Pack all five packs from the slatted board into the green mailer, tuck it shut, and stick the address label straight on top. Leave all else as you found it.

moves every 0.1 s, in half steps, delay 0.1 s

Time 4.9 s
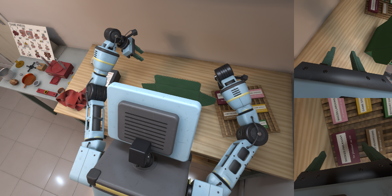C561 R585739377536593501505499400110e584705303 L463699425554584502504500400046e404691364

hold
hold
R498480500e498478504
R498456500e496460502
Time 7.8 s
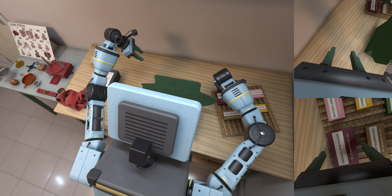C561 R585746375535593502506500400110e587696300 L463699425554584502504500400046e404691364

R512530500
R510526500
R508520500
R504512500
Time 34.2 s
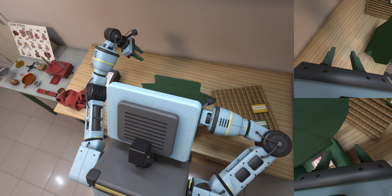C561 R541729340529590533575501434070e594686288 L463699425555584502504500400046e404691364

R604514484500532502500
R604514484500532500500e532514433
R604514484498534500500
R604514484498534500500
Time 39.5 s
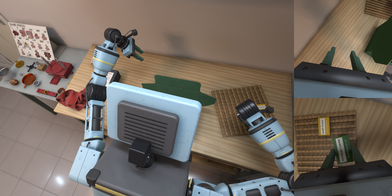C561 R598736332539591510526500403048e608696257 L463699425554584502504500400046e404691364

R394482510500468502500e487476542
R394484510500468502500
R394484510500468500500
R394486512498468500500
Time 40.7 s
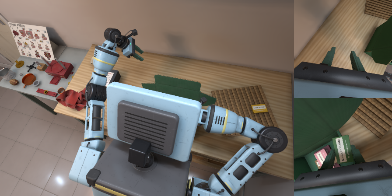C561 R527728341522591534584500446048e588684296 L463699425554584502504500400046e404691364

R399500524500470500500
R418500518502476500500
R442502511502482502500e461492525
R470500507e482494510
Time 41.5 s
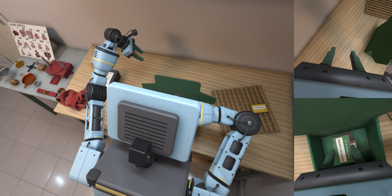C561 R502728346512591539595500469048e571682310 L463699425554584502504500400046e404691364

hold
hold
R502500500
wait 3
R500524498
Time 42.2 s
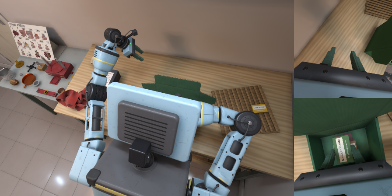C561 R502728346512591539595500469048e571682310 L463699425555584502504500400046e404691364

R500548498
R502562500
R502566500
R500552500
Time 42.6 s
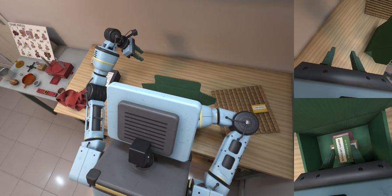C561 R503739346512591539595500469048e572687311 L463699425554584502504500400046e404691364

R500530500500500500514
R500512500
hold
hold
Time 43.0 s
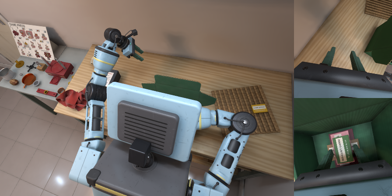C561 R503745346512591539595500469062e572692312 L463699425555584502504500400046e404691364

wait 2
R500482500
R500460500500500500503e500470494
R508436498
R524424495500498500513
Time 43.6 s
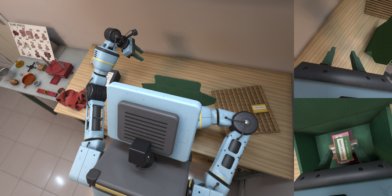C561 R503739346512591539595500469065e572689311 L463699425555584502504500400046e404691364

R556444491500494500500
R586474486500492500511
R600492484500492500500
R604498486500492500506
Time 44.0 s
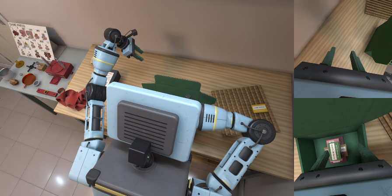C561 R517729344510591540596501473088e582685302 L463699425555584502504500400046e404691364

R602500490500492498500e574518408
R602504494500492498500
R602506498500490500500
R604508500502490500500
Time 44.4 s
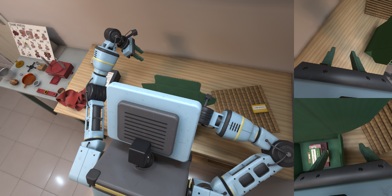C561 R540729342508591541598500480094e599690282 L463699425555584502504500400046e404691364

R604512502502492500500
R602512506500492500503
R602512508500492498500e518516430
R602512506502492498500e515512436
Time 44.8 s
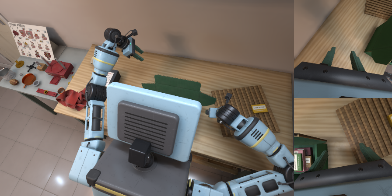C561 R563731343505591542599501487097e607697263 L463699425555584502504500400046e404691364

R602512506502490500500e509514444
R604512506502490500500e507512454
R604514506500492498500
R602512506500492498500
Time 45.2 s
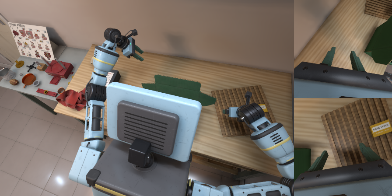C561 R586734344502590543600501494097e609700250 L463699425555584502504500400046e403691364

R600512506502492500500
R602514506502492500500
R602512506502492498500
R598512506500492498500
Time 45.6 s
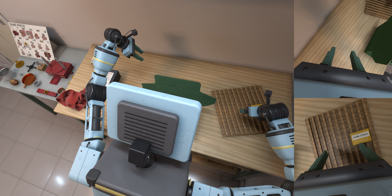C561 R608737346499590543600501501097e610702246 L463699425555584502504500400046e404691364

R578510506500492498500
R556508505
R530502501
hold
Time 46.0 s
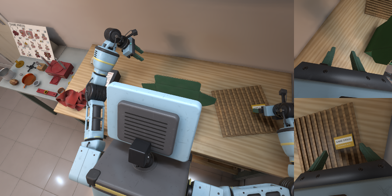C561 R624739347498590543600500505097e609703248 L463699425554584502504500400046e404691364

hold
hold
R498514508
R498530516500498500500e500498512
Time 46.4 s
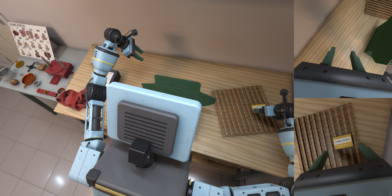C561 R624739347498590544600500505097e609703249 L463699425555584502504500400046e404691364

R498540520
R499538522
R498538520
R498532516
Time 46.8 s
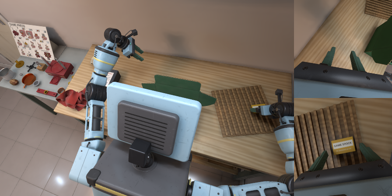C561 R623748351497590543600500506097e609704252 L463699425554584502504500400046e404691364

R500524510
R498518508
R498510506
hold
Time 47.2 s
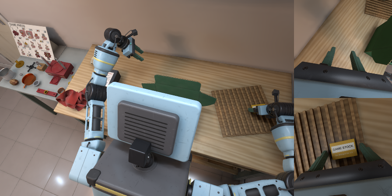C561 R623753354497590543600500506097e609705254 L463699425554584502504500400046e404691364

hold
R500500498500500500469
hold
hold
hold
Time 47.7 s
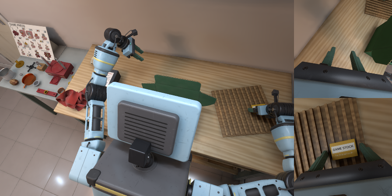C561 R623753354497590543600500506097e609705254 L463699425555584502504500400046e404691364

hold
hold
hold
hold
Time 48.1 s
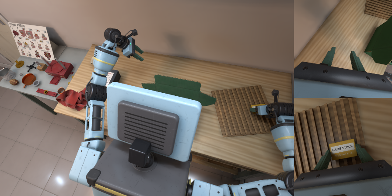C561 R623753354497590543600500506074e609705254 L463699425554584502504500400046e404691364

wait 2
R500482500
R498462500
R488440498500502500500
R470430495
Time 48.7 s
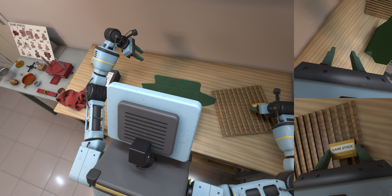C561 R623747354497590543600500506074e609704254 L463699425554584502504500400046e404691364

R440444487500506500500
R414468480500508500500
R401480478500508502500
R399484478500508502500
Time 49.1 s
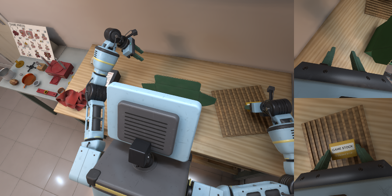C561 R608737350500590544600499501074e609702251 L463699425555584502504500400046e404691364

R399486478500508502500e502490492
R401486476500508502500e500486500
R399486476500508502500
R399486478500508500500
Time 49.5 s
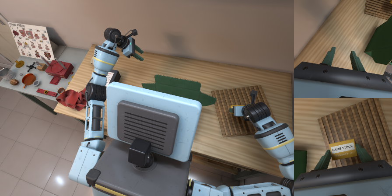C561 R586733345502590544600500494074e609700249 L463699425555584502504500400046e404690364

R400486480498508500500
R400486480498508500500
R398486482500508502500e487478554
R396488488500508502500e483470564
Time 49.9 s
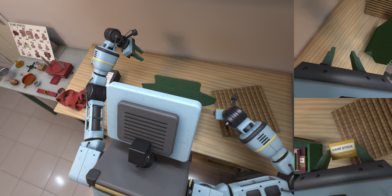C561 R564730340506590544599500488074e608698256 L463699425554584502504500400046e404691364

R398492494498508500500
R398494500498510500500
R396494506500510502500
R396498512500508502500
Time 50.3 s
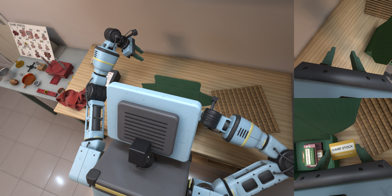C561 R541728339509590543598500480074e603691274 L463699425554584502504500400046e404691364

R398500516500508500500e430468600
R400500520500508500500
R398500522500508500500
R404502522500508500500
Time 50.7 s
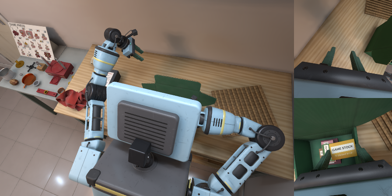C561 R518728343511590542597500474074e588685296 L463699425554584502504500400046e404691364

R422502518502506500500
R444500511502504502500
R472500505500502502500e470492517
R492500502e492490502
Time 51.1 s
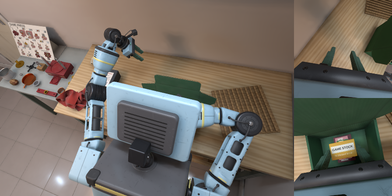C561 R503728346513590542595500470074e572683309 L463699425554584502504500400046e404691364

Re502496498
hold
R500504500
R500518500
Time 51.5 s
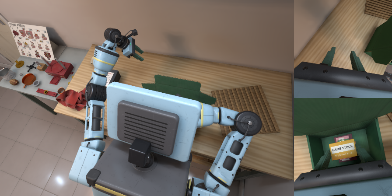C561 R503729346513590542595500470074e571682310 L463699425554584502504500400046e404691364

R500538500
R500552500
R500556500
R500542500
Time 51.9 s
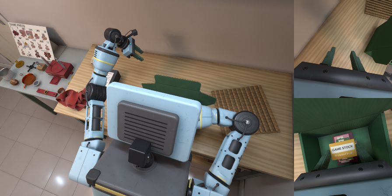C561 R503738347513590542595500470074e571686311 L463699425554584502504500400046e404691364

R500524500500500500513
R500512500
hold
R500500500
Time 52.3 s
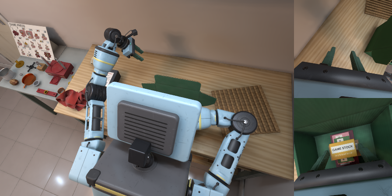C561 R503743347513590541595500470087e571690312 L463699425554584502504500400046e404691364

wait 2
R500482500
R500460500
R500436500
R500420500e496452488
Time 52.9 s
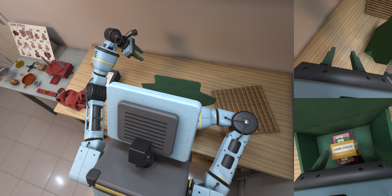C561 R503738347513590541595500470087e571688311 L463699425554584502504500400046e404691364

R500428500e494454488
R500446500
R500472500
hold
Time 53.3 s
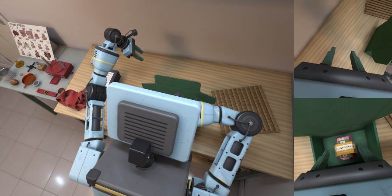C561 R503723346513590541595500470087e571679309 L463699425555584502504500400046e404691364

hold
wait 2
B496500500
B486498500
B472496500
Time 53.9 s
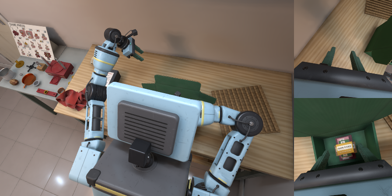C561 R502723346513590541595500470087e571679308 L463699425554584502504500400046e403691363

B458495501
B448494501
R498496496 B443493501
B443492501
